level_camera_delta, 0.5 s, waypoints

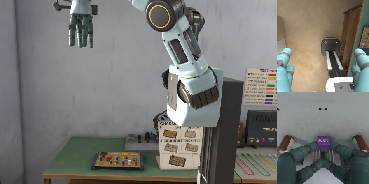R 164 659 1725, -1 86 51, -100 0 -1, 14, tips 18 -14 129, 19 17 130, -19 5 126, -19 -4 126. L -186 -28 769, 0 100 0, -4 0 100, 112, tips 19 66 131, 19 -66 131, -19 -66 131, -19 66 131. Base. Camera 702, 1 17 99, 100 -3 0

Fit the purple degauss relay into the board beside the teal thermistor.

R497480497500500500486t501533479i500451459m500465470r500534470 L500500500 B500500500
